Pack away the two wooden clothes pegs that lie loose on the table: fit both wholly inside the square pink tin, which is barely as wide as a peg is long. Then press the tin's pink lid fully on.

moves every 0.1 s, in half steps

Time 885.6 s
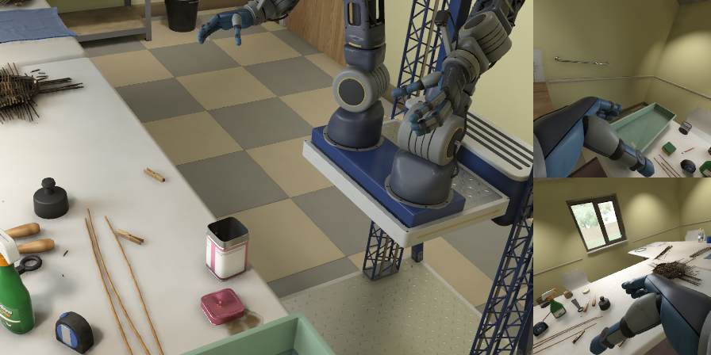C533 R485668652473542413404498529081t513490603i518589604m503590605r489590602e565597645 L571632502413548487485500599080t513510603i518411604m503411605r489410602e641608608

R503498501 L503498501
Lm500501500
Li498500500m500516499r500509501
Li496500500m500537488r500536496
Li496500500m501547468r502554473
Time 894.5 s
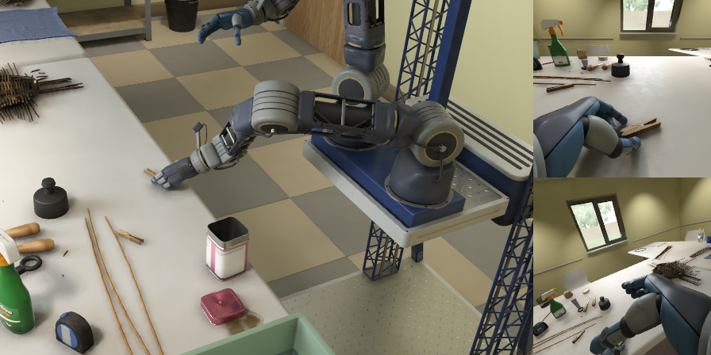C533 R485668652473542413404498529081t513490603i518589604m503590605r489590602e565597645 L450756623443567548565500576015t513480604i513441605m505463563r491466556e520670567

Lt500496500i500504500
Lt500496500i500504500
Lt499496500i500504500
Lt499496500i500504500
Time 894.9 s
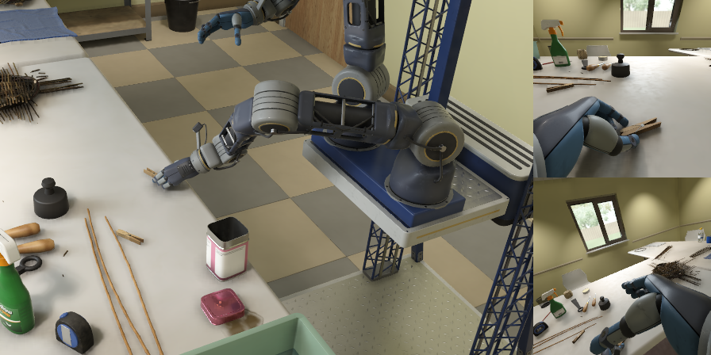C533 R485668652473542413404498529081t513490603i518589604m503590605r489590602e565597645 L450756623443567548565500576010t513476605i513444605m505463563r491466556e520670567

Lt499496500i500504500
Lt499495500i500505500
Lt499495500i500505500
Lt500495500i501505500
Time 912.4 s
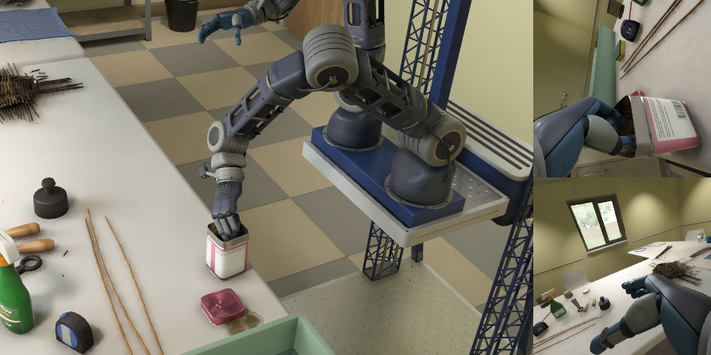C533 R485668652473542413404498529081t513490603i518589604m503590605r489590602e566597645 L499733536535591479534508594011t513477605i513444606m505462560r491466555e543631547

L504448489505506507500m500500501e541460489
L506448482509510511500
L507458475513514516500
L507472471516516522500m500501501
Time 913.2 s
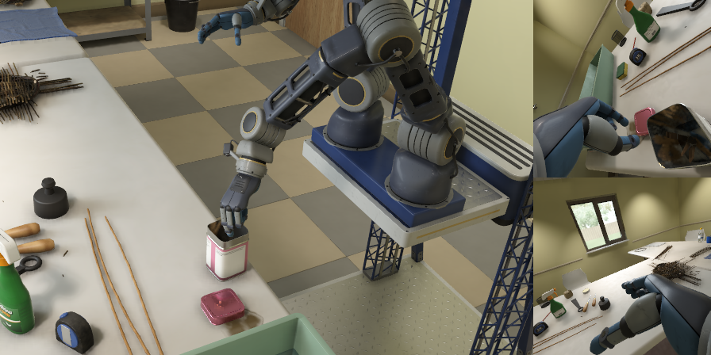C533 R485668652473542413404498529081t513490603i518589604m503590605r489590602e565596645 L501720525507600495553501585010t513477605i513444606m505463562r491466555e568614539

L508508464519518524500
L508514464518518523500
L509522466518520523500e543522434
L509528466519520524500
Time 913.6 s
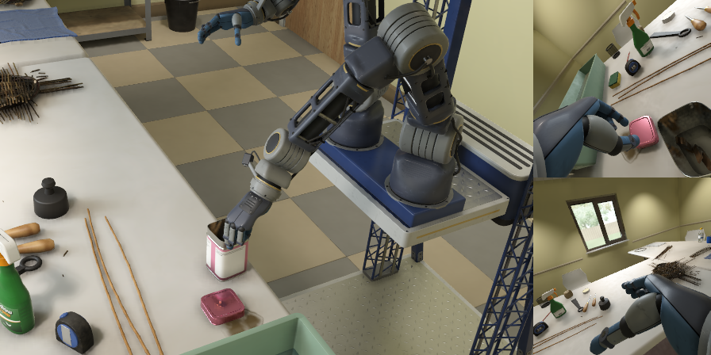C533 R485668652473542413404498529081t513490603i518589604m503590605r489590602e565597645 L502723517490599509565500576010t513477605i513444606m505463562r491466555e578615529

L508530464519520524500
L508530464519520524500
L507530465517520525500
L507530465517520525500
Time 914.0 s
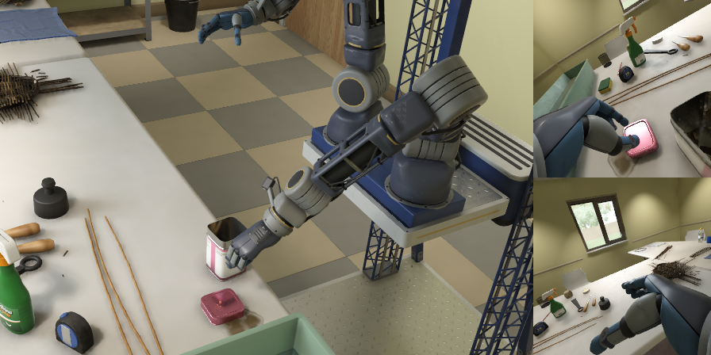C533 R485668652473542413404498529081t513490603i518589604m503590605r489590602e565597645 L503731510475593526576502565010t513477605i513444606m505463562r491466555e593631506

L507530465519520524500
L506532463519520524500
L507530465517518523500
L507528471513516520500
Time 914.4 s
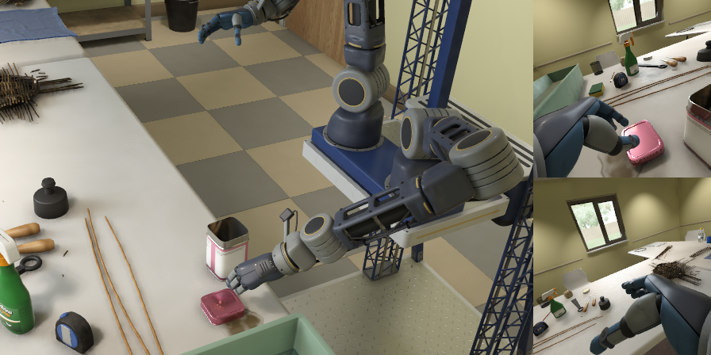C533 R485668652473542413404498529081t513490603i518589604m503590605r489590602e565597645 L504737503465584542583507555010t513477605i513444606m505463562r491466555e609655491

L504522479511512515500
L503516486508508509500
L503508492505504507500
L503502497
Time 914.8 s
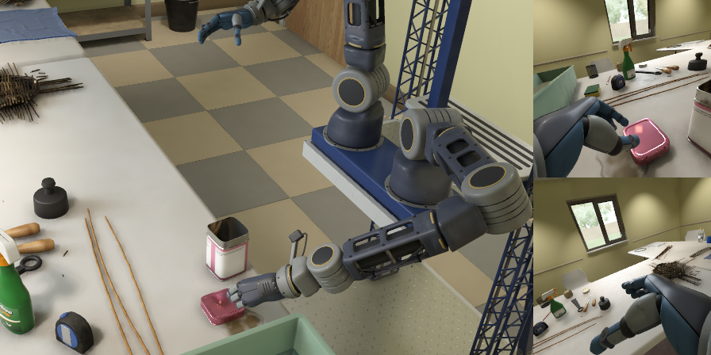C533 R485668652473542413404498529081t513490603i518589604m503590605r489590602e566597645 L504741499461576551586512549010t513477605i513444606m505463562r491466555e615668488

hold
hold
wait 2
L500498504
hold
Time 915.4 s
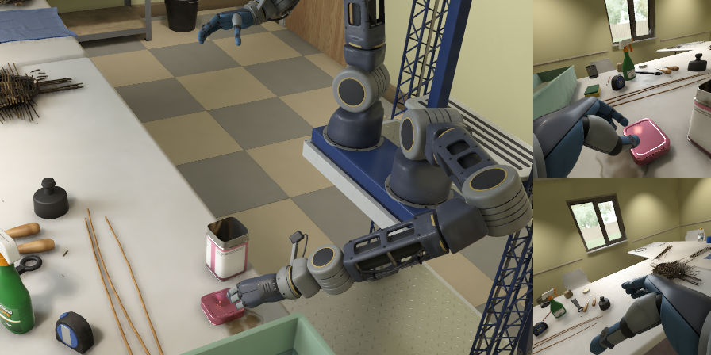C533 R485668652473542413404498529081t513490603i518589604m503590605r489590602e566597645 L504742499460576551586512549010t513477605i513444606m505463562r491466555e615668487

hold
hold
Lt499501500i500497500m500500501
Lt499514502i499483500m499498508r500500505
Lt499533498i500465495m498477530r499492525
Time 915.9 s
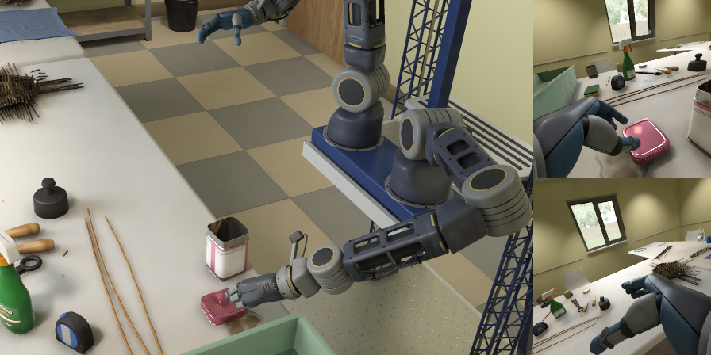C533 R485668652473542413404498529081t513490603i518589604m503590605r489590602e566597645 L504742499460576551586512549022t512484606i512435606m505463567r491467558e615668487

Lt499544490i503456488m497445533r498460541
Lt500541483i504464486m499432519r498436532
L501498502m500449502r499435510
Lt501512491i503489493m501475494
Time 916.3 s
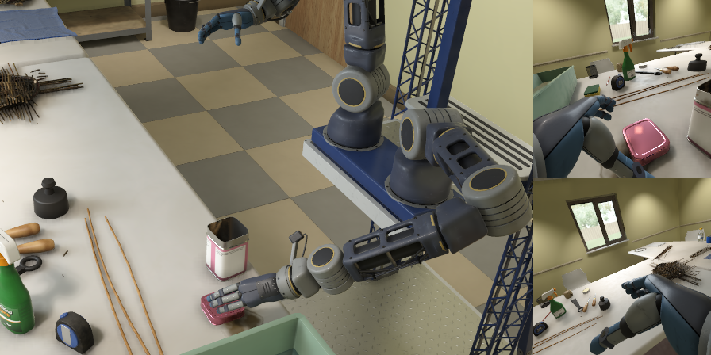C533 R485668652473542413404498529081t513490603i518589604m503590605r489590602e566597645 L504742499460576551586512549080t512525595i516395593m503400596r489411597e615668487

Lm500489495
Lt500502497m500494497r500490495
L497500503t500495505i500512509m500510508r500508508
L492504508t500488509m500512509r500509508
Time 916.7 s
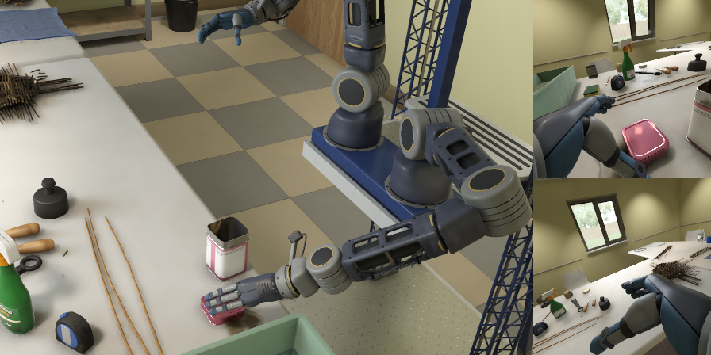C533 R485668652473542413404498529081t513490603i518589604m503590605r489590602e566597645 L503742500460576551586512549080t513528592i517395595m503395596r489396594e615669487

L483512516500502500500i500513509m500512509r500511508
L472520525500504500500t500491505
L471524528m500503502
L475526524500502500500t500499501m500501500
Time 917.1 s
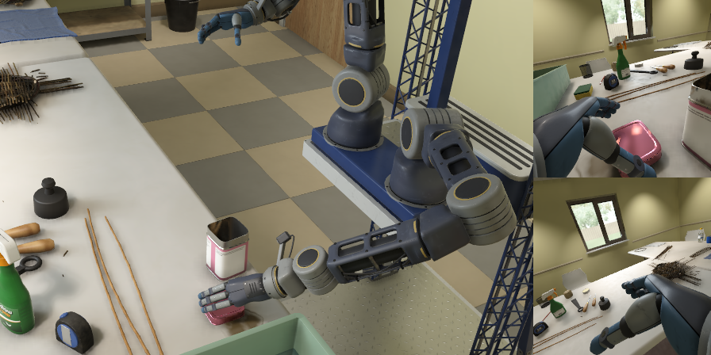C533 R485668652473542413404498529081t513490603i518589604m503590605r489590602e566597645 L498746504462576552587512547080t513518599i517405601m503403602r489404599e609673486

L483530516t500504497i500503501m500503500
L492530508t500506497i501500500m500501500
L500524504t500498501i500499500
L501516502t500497501i500501500
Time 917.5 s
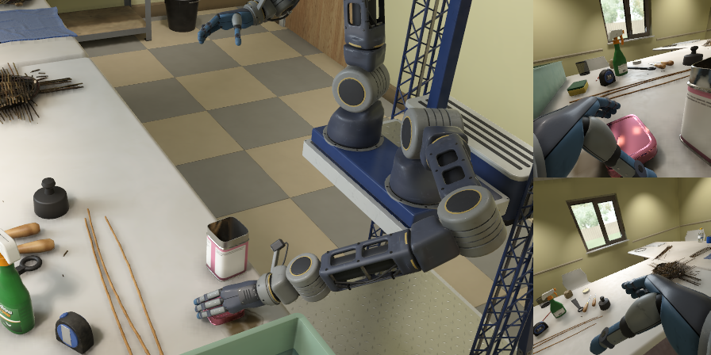C533 R485668652473542413404498529081t513490603i518589604m503590605r489590602e566597645 L496753506462576553588512547080t513520599i518405601m503405602r489404599e606679486

L502508499t500498501i500499500m500499500
L502502499t500499500i500501500
Lt500497502i500502501m500501501
L501498502t500499501i500500499m500499500
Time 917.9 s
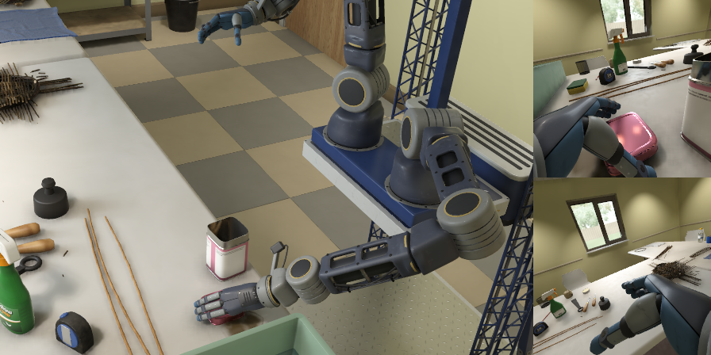C533 R485668652473542413404498529081t513490603i518589604m503590605r489590602e566597645 L496754506462576552588512547080t513517599i518406601m503404602r489404599e606680486

Lt500499501i500499500m500499500
Lt500490504i500509504m500511503r500512503
Lt500488504i500509504m500513503
Lt500489504i500511504r500511503
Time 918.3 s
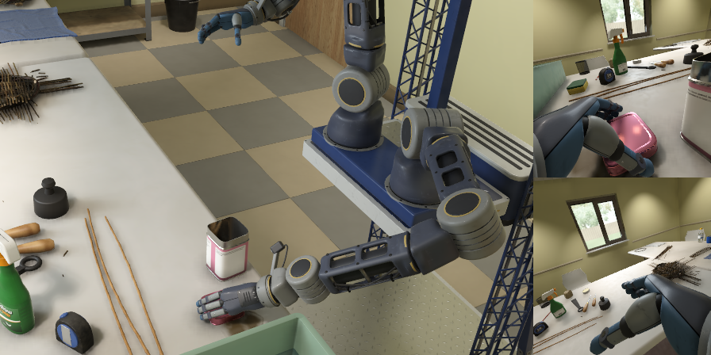C533 R485668652473542413404498529081t513490603i518589604m503590605r489590602e566597645 L496754506462576552588512547080t513510603i518412604m503412604r489412601e606680486

Lt500493502i500509501m500507501r500508501
Lt500507497m500501500
Lt500508497i500504500r501500500
Lt500499500m500501500r500501500
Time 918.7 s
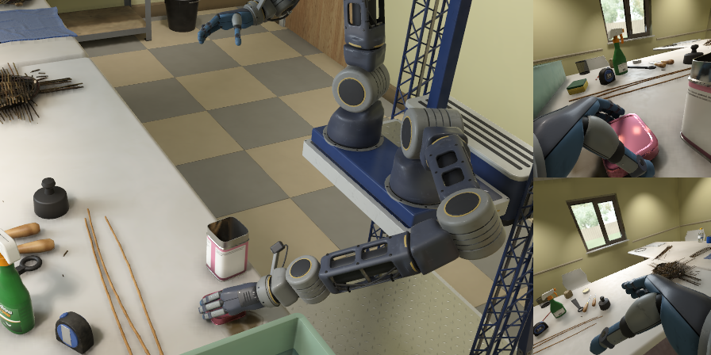C533 R485668652473542413404498529081t513490603i518589604m503590605r489590602e566597645 L496754506462576552588512547080t513511602i518421605m503416605r489419602e606680486

Lt500487503i500505501m500505500r500502500
Lt500477504i500510501m500507500
Lt500477503i500511501m500507500r500504500
L501494502t500475503i499512499m500514499r500505501
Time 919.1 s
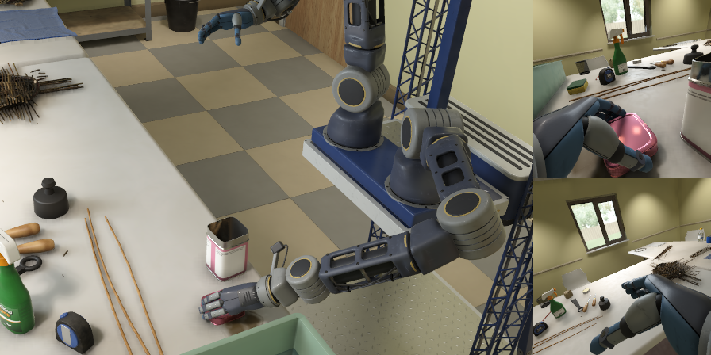C533 R485668652473542413404498529081t513490603i518589604m503590605r489590602e566597645 L496754506462576552588512547072t513506604i518425606m503417605r489418602e606680486

L501486502m500514500r500506501
L501472502
L501454502t499475503m501512500r501504500
L502434506
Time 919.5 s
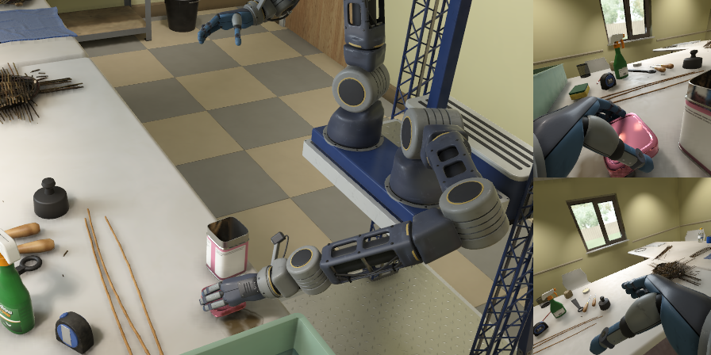C533 R485668652473542413404498529081t513490603i518589604m503590605r489590602e566597645 L496746507462576552588512547072t514507604i517426606m503419605r489420602e606675486

L501414508499500498500
L501404513
L501404522498498496500t498474503i500510500m501511500
L500414535499496494500
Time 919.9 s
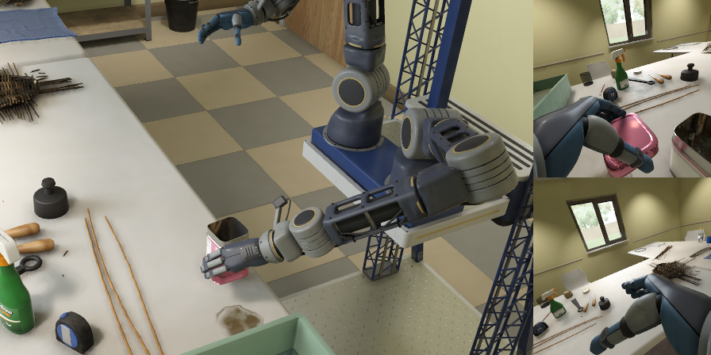C533 R485668652473542413404498529081t513490603i518589604m503590605r489590602e566597645 L496726510463578551587510548072t514507604i518426606m503419605r489419602e606654491

L497428554498494490500
L498448571496492486500
L498466586496492485500
L497484589497490482500
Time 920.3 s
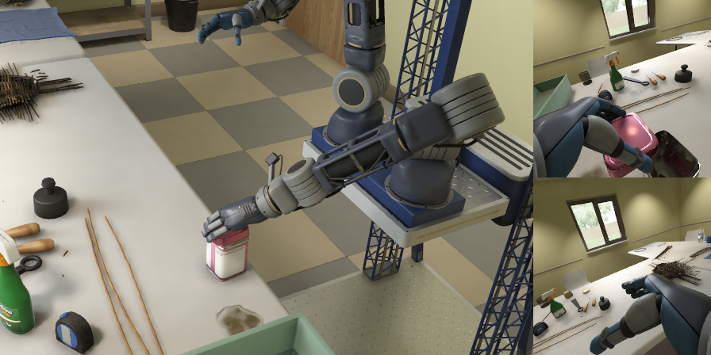C533 R485668652473542413404498529081t513490603i518589604m503590605r489590602e566597645 L495716526469582547585502553072t513507604i518426606m503419605r489419602e598632504

L498496581497490484500e445442559
L499502564497494488500
L501506543497496493500
L501504523498498496500t497475503r501505501
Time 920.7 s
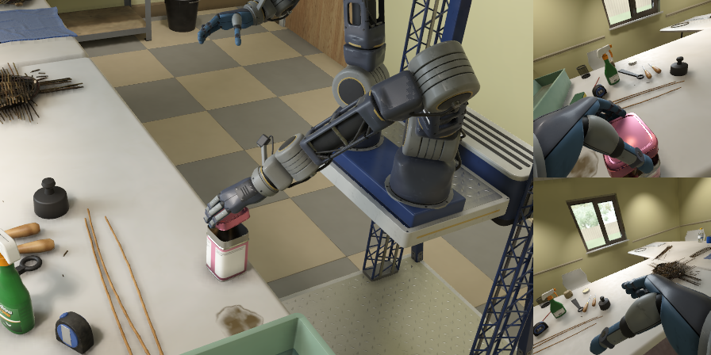C533 R485668652473542413404498529081t513490603i518589604m503590605r489590602e565596645 L495717538473586544582497557072t513507604i518426606m503419605r489419602e588623514

L502500510499500498500
hold
hold
Lt499475503r500504500
L500498500
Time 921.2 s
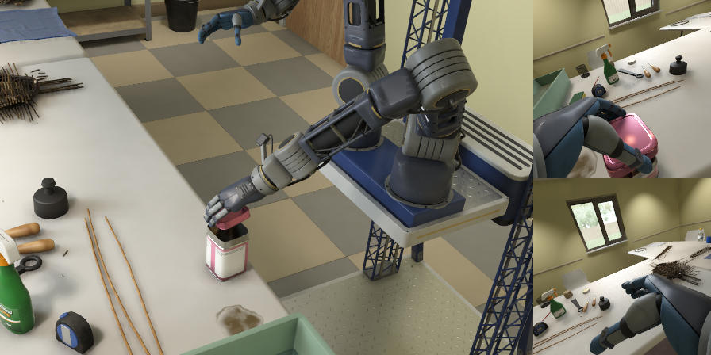C533 R485668652473542413404498529081t513490603i518589604m503590605r489590602e565596645 L495717539474586544582496557072t512507604i518426606m503419605r490419602e587623515

L500500500
L496508502501500497500
L494518501502502495500
L495522498502502495500
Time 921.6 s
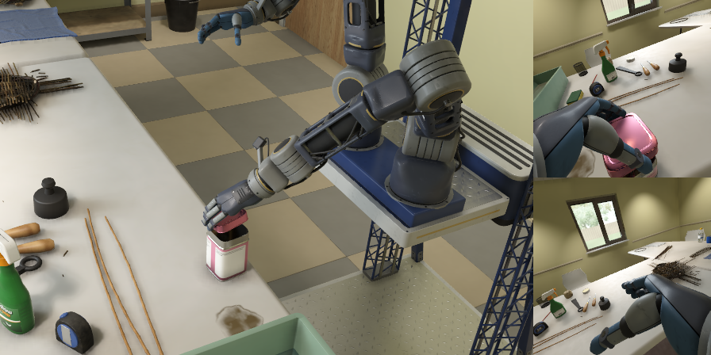C533 R485668652473542413404498529081t513490603i518589604m503590605r489590602e565596645 L493721539476586545582493556072t512507604i518426606m503419605r489419602e585623515

L497522499500500496500t500475503i499510500r500505501
L502516499501500497500
L508510499
L513504499
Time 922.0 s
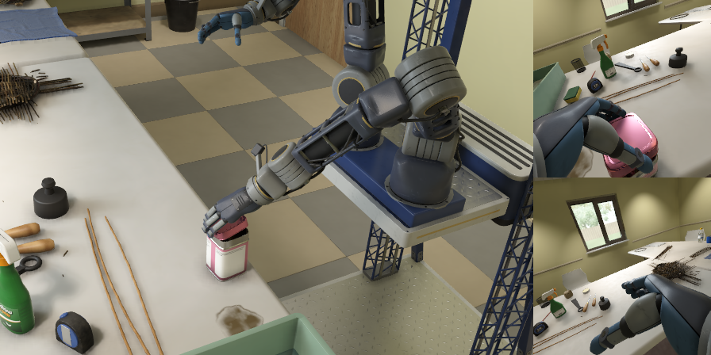C533 R485668652473542413404498529081t513490603i518589604m503590605r489590602e565596645 L494724539478586546582491556072t513507604i518426606m503418605r489419602e583626514

L515502500499500503500
L514506498501500513500
L514510498503500523500
L513512499506500528500
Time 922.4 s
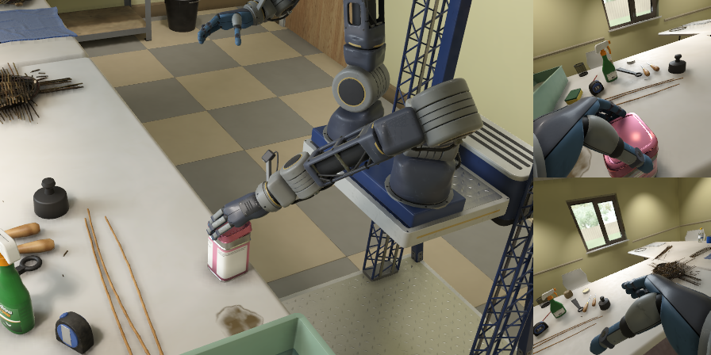C533 R485668652473542413404498529081t513490603i518589604m503590605r489590602e565596645 L497726538468582547583500556072t513507604i518426606m503418605r489419602e589635504

L506512499506500528500
L503510501504500520500
L501508502501500513500
L501504502501500506500t499476503r501504500
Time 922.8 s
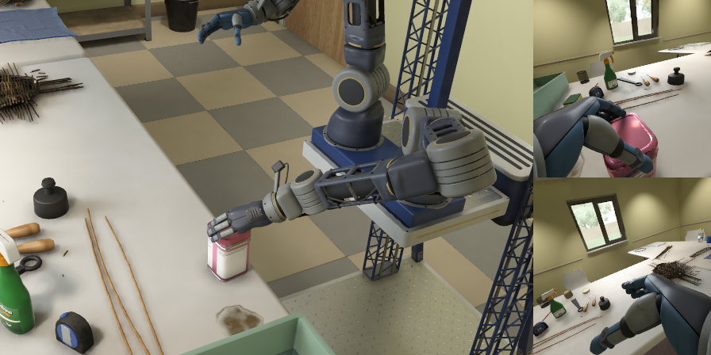C533 R485668652473542413404498529081t513490603i518589604m503590605r489590602e565596645 L496728538457576549582510556072t513507604i518426606m503418605r489419602e597653492

hold
hold
hold
L501504502t499472502i499513499m501513499r501505501
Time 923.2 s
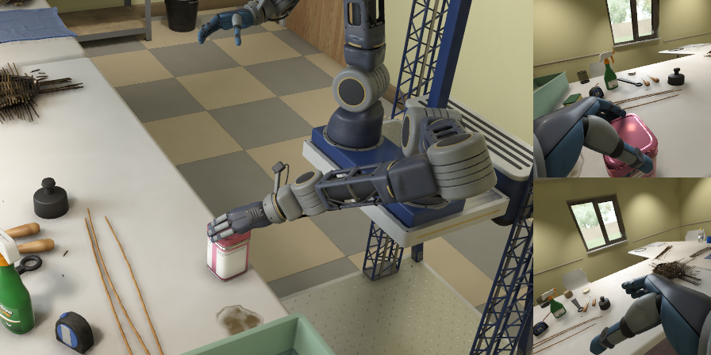C533 R485668652473542413404498529081t513490603i518589604m503590605r489590602e565596645 L496728538457576549582510556072t513507604i518426606m503418605r489419602e598654492

L503512501t500464501i499517498m501516499r501507501
L503516501t500462501i499518498
L503522501500500500500t498462501r500506500
L503526503t499459500i499520498m500515499r500504500e500534489
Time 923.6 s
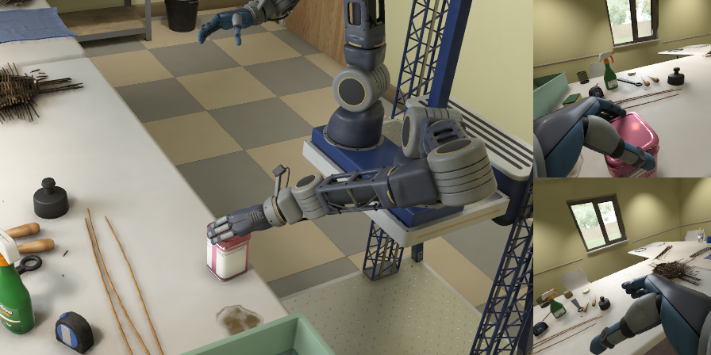C533 R485668652473542413404498529081t513490603i518589604m503590605r489590602e565596645 L497730538456576549582511556072t517507604i519426606m504419605r490420602e598657491

L503528503
L503528503
hold
hold
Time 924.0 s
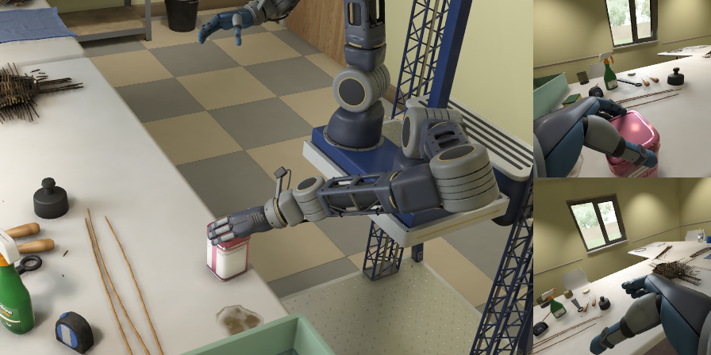C533 R486668652473542413404498529081t513490603i518589604m503590605r489590602e565597645 L497730538456575549582512555072t521506605i521425605m505418605r490419602e599659490

L500522504t496470502i497515500m499512500
L500518504t498490502i499505500m500504500r500501500
L498512505t500501499i500499500m500499500r500499500
L498504505t499503498i500497500m500497500r500497500
L498500505t499505497i499494500m500495500r500496500
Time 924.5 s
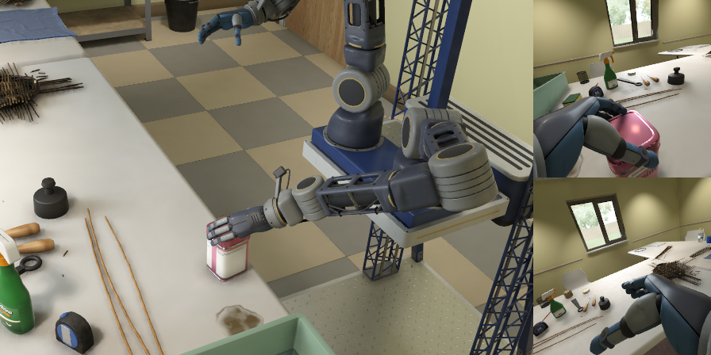C533 R485668652473542413404498529081t513490603i518589604m503590605r489590602e566597645 L497730538456575549582512556075t522507604i522424605m505416605r490418602e598658490

L500498504t496514492i499477493m499485495r500484495
Lt495513494i498474491m498483494r500486496
L501498502t494506497i495478490m498489495r499487495
L501490502t497500501i497495498m499498499r499496498
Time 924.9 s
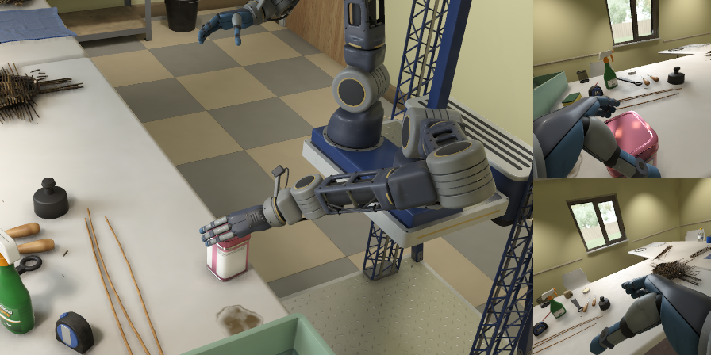C533 R485668652473542413404498529081t513490603i518589604m503590605r489590602e566597645 L496730538457576549582511556080t516520598i520398598m504400600r490402598e598658491

L503480501i498504502
L504464500t500499501
L510450498
L526440489t497501499m500501500
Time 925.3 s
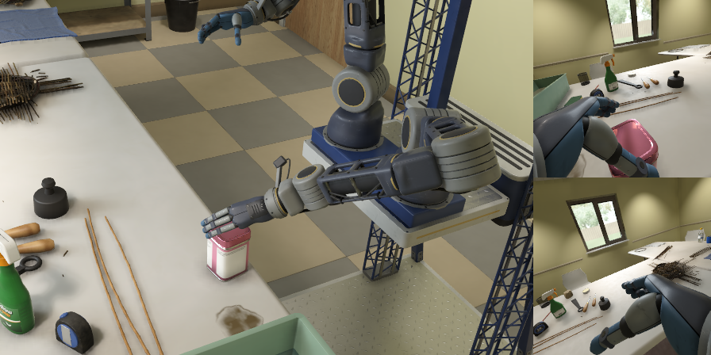C533 R485667652473542413404498529081t513490603i518589604m503590605r489590602e566597645 L497723538457576549582511556080t515518599i518402599m503402600r489402597e600649494

L541436480i500501500
L553436477
L559440475
L548454479
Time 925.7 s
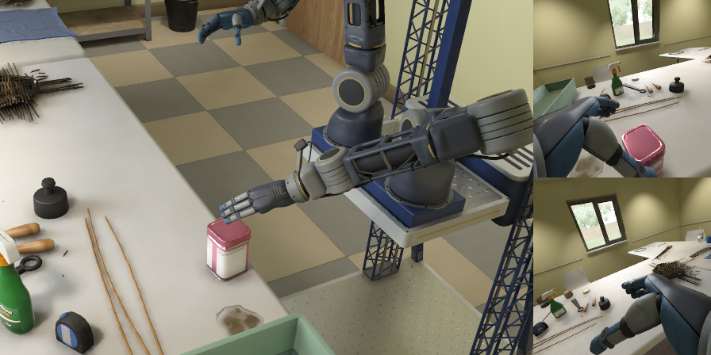C533 R485668652473542413404498529081t513490603i518589604m503590605r489590602e566597645 L508709533457576549582511556080t512519599i518403599m503402600r489402597e616635502

L531470487
L517486493
hold
hold
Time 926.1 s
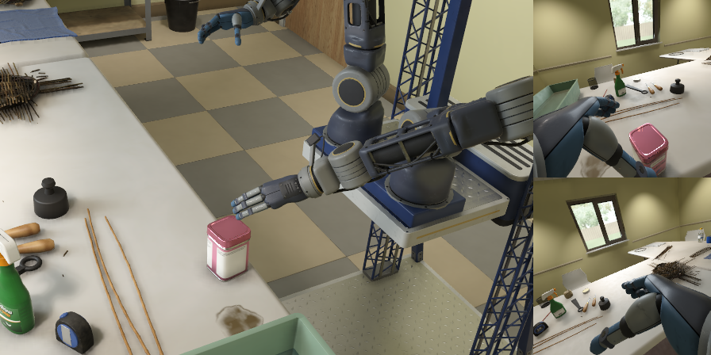C533 R485668652473542413404498529081t513490603i518589604m503590605r489590602e566597645 L512706531457576549582511556080t512519599i518403599m503402600r489402597e622632505

L501498502
hold
hold
hold
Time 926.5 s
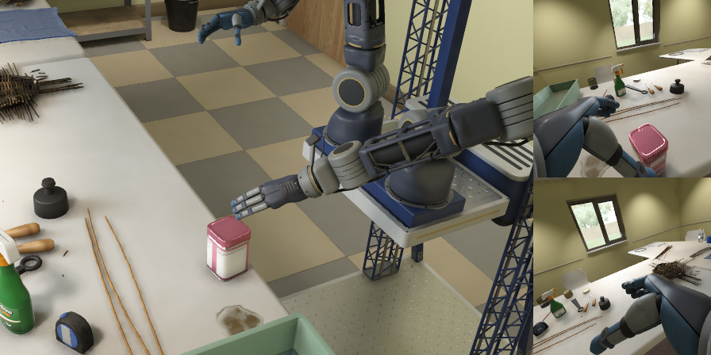C533 R485668652473542413404498529081t513490603i518589604m503590605r489590602e566597645 L512706531457576549582511556080t512519599i518403599m503402600r489402597e622632505

hold
hold
hold
hold
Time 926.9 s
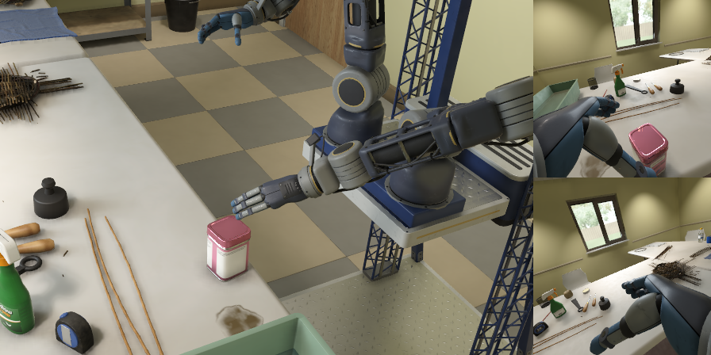C533 R485668652473542413404498529081t513490603i518589604m503590605r489590602e566597645 L512706531457576549582511556080t512519599i518403599m503402600r489402597e622632505

done
